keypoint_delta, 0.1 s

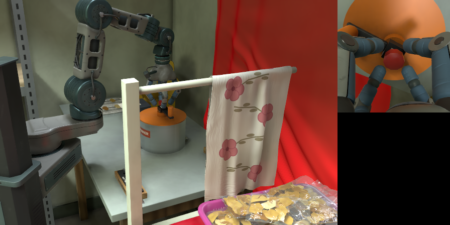R -22 481 1314, 0 100 0, -16 0 99, 45, tips 0 -33 157, 32 0 157, 0 32 157, -32 0 158. Base. Camera 1421, 0 37 93, 100 -1 0

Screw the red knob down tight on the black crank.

R500500500532500509468500491t500500500i500500500m500500500r500500500 B500500500
